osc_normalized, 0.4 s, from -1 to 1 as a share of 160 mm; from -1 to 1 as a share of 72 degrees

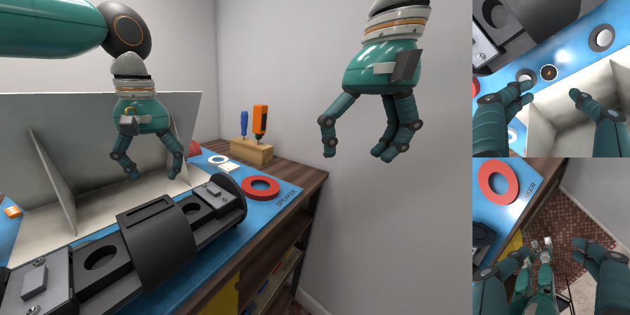R 415 -254 986, -1 0 -100, -23 -97 0, 66, tips 0 -42 145, 12 41 147, -12 41 147. L 525 106 918, 5 2 -100, -4 100 2, 55, tips 0 37 145, 12 -35 146, -12 -35 147. Base. Head -9 23. Camera 200 -15 1077, 91 -15 -39, -16 -99 0

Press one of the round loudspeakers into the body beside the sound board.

[0.000, 0.000, 0.000, 0.000, 0.000, 0.000, -0.05, 0.000, 0.000, 0.000, 0.000, 0.000, 0.000, 0.000, 0.000, 0.000, 0.015, 0.006, -0.266, 0.000, 0.000, 0.000, 0.12, 0.000, 0.000, 0.000, 0.000, 0.000, 0.000, 0.000, 0.000, 0.000, 0.000, 0.000, 0.000, 0.000, 0.000]
